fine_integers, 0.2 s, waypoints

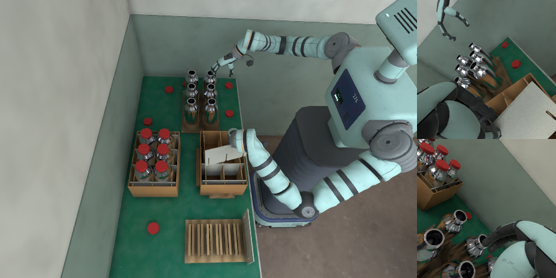R 500 -285 311, 0 0 -100, 100 -1 0, 60, tips 13 3 105, 20 75 105, 5 76 105. L 477 65 264, -1 0 -100, -26 97 0, 0, tips 12 -32 105, 20 -44 106, 5 -44 106. Base. Camera 640 567 1086, -7 -54 -84, -100 3 6
49992,-28536,31132,22299,22091,-29,6031,1267,265,10481,1970,7530,10514,545,7582,10536,47710,6464,26401,4089,-31093,-60,0,1218,-3205,10453,1980,-4370,10566,508,-4384,10585,0,0,0

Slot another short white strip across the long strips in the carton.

49996,-28558,31117,22297,22096,-24,6010,1283,350,10474,1966,7500,10503,542,7598,10538,47977,3057,26335,1842,-31373,28,29,1263,-3908,10247,1888,-3995,10433,529,-4015,10418,2,0,3
